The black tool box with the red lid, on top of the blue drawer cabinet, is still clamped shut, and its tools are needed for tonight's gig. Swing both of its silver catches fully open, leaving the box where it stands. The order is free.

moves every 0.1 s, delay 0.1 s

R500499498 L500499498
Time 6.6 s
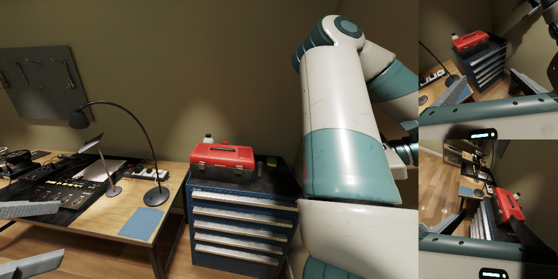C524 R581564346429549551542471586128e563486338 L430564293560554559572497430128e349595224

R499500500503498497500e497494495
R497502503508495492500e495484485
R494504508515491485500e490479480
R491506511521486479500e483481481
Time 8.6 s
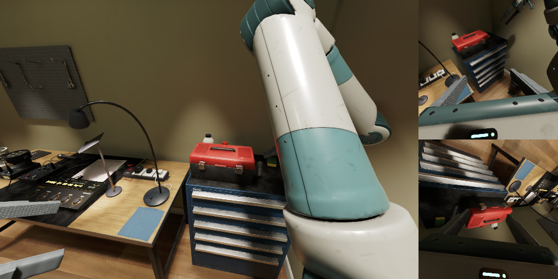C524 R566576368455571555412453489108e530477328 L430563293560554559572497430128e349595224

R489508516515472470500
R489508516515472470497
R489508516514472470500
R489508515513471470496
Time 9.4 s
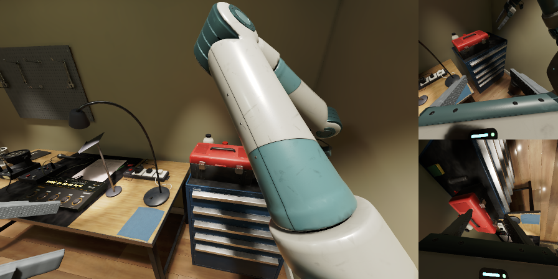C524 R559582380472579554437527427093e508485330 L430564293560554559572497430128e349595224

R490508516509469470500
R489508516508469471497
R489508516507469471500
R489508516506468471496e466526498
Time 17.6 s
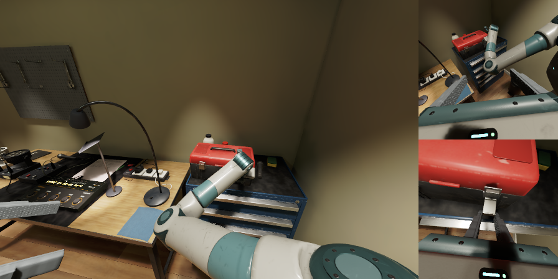C524 R542636409512583555598500479034e473613325 L430564293560554559572497430128e349595224

Re537545496
R502504500499500500520e534537497
R502503500e523523499
R501499500
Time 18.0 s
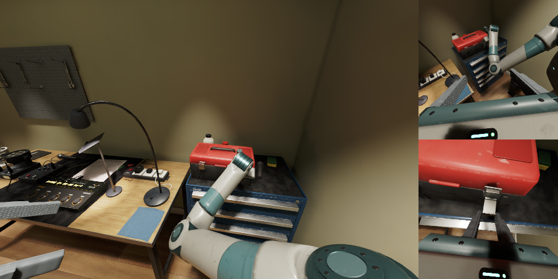C524 R542637409512583555598500479054e483627323 L430564293560554559572497430128e349595224

R501496499
R500495496
R499495490
R495491486
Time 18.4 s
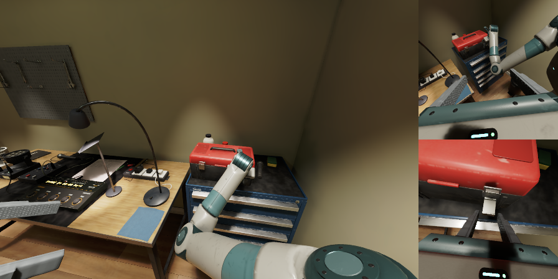C524 R542637408512583554598500479054e486629323 L430564293560554559572497430128e349595224

R489483486
R478475491
R464470498501500500500
R452469504
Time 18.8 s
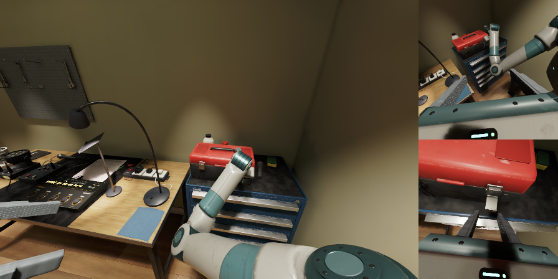C524 R539632405512583555598500479054e483627322 L430564293560554559572497430128e349595224

R445469510
R441471513501500500503
R440473515e480482492
R440475516e489490495
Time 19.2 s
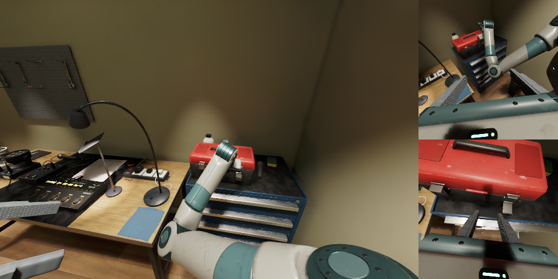C524 R525623407512583555598500479054e473619319 L430564293560554559572497430128e349595224

R441476517501500500500e490489497
R443478517e491488500
R447479516e495490504
R454482513501499500503e497491505
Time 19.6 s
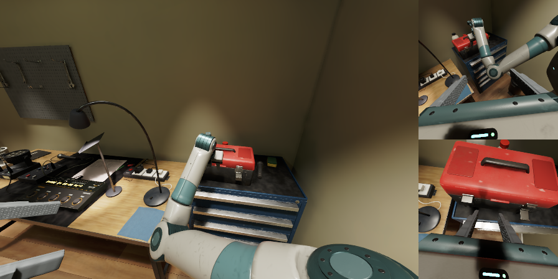C524 R503615413513582556598500478057e469615318 L430564293560554559572497430128e349595224

R464485510e497491504
R475489507501499501500
R486493504
hold
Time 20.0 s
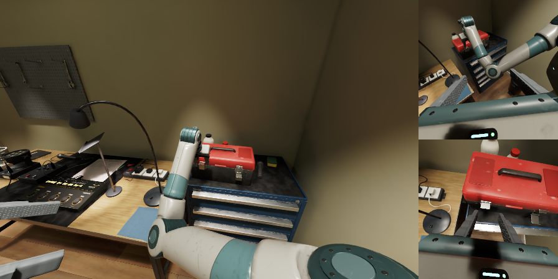C524 R489609417513582556598499479060e468612319 L430564293560554559572497430128e349595224

hold
hold
hold
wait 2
R502507506500500500497
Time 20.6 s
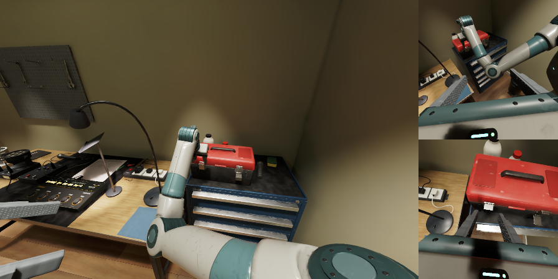C524 R487609418512582557598500479060e468611319 L430564293560554559572497430128e349595224

R503515512500500500492
R505524518
R506527520
R505525519
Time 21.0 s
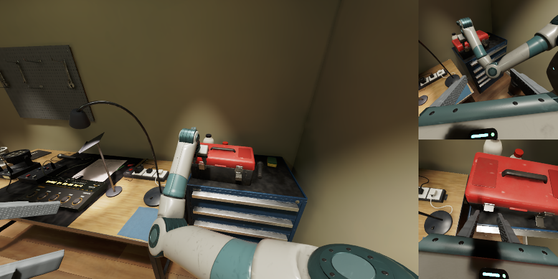C524 R487612420512582556598500479052e469613320 L430564293560554559572497430128e349595224

R504521515
R503515510
R503509506501500500500
hold
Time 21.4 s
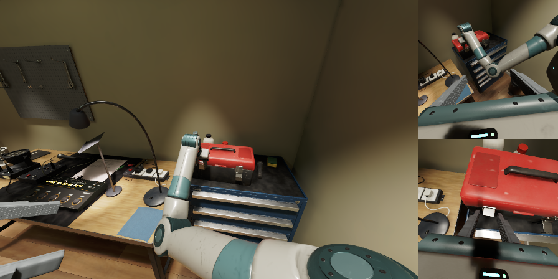C524 R489620426512582556598500479052e472615320 L430564293560554559572497430128e349595224

R502501501
hold
R501500500500500500478
hold
